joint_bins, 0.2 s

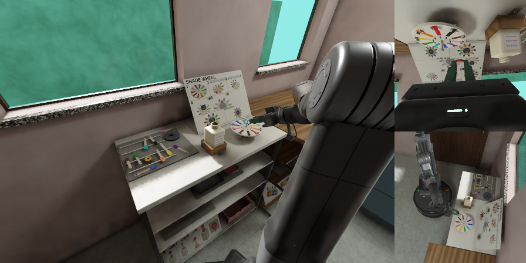R joints -17 22 79 60 62 95, 532 288 143, 14 84 -53, -99 17 0, 17. Torso joints 195. Base. Head 42 34. Camera -103 60 496, 62 56 -55, 67 -74 0

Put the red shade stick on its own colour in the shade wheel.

141 140 129 135 123 115 0 128 128 128 128 128 128
